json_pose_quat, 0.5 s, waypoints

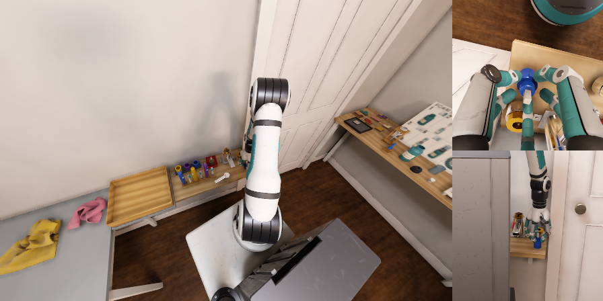R 420 -277 50, 0 0 -100, 78 63 0, 40, tips 0 -28 147, 27 -9 146, 16 23 147, -16 23 147, -27 -8 146. Camera 7 145 900, 53 -33 -78, -53 -85 0
{"arm": {"position": [0.420, -0.277, 0.050], "rotation": [0.001, -0.430, -0.903, 0.001], "gripper": 0.040, "thumb": [0.000, -0.028, 0.147], "index": [0.027, -0.009, 0.146], "middle": [0.016, 0.023, 0.147], "ring": [-0.016, 0.023, 0.147], "little": [-0.027, -0.008, 0.146]}}

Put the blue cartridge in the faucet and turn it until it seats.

{"arm": {"gripper": 0.007, "thumb": [0.000, -0.016, 0.147], "index": [0.015, -0.005, 0.147], "middle": [0.009, 0.013, 0.147], "ring": [-0.010, 0.013, 0.147], "little": [-0.015, -0.005, 0.146]}}
